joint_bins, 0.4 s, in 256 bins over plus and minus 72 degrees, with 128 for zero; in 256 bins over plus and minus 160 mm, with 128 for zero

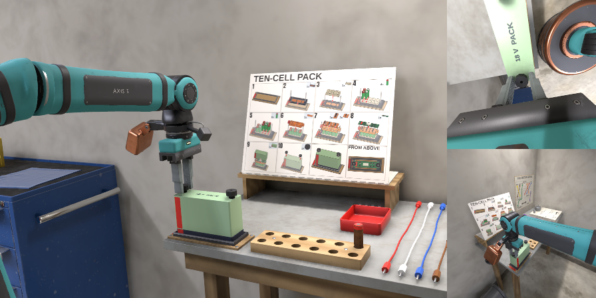R joints -32 -15 111 0 83 -97, 437 233 124, 0 0 -100, -78 -63 0, 31. Base. Camera 140 -806 412, 36 91 -19, 92 -38 -7

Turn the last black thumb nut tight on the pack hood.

128 128 128 129 128 58 71 128 128 128
